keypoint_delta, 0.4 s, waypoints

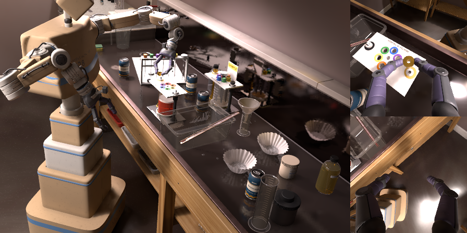R -212 810 1340, 57 82 2, -23 18 -95, 84, tips 0 -51 146, 0 50 146. L -24 835 1891, -32 70 -64, -90 0 44, 19, tips 0 18 145, 0 -17 145. Base. Camera 1059, 3 50 86, 100 -7 0

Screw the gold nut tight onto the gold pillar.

R500500500501499505499501496t500500500i500500500 L501500502513500493486500506t500479490i500529486 B500500500
